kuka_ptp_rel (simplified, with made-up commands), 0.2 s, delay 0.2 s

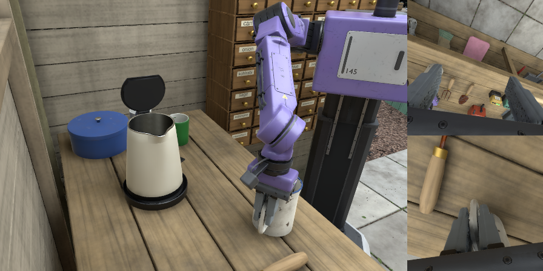R joints 110 12 27 57 125 67 13, 658 -228 884, 7 -2 -100, -23 -97 0, 16. L joints 152 55 70 118 -16 -110 65, 380 163 1220, 21 -13 -97, 53 85 0, 94. Torso joints 750. Camera 1189 -200 1360, -83 -27 -48, -33 95 3

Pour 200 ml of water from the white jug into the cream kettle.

R: PTP_REL {A1 -0.23, A2 -0.14, A3 1.53, A4 0.41, A5 -1.00, A6 0.12, A7 -7.35}
R: GRIP(0.0)
L: PTP_REL {A1 -0.03, A2 -0.10, A3 0.01, A4 -0.05, A5 -0.01, A6 0.03, A7 0.00}
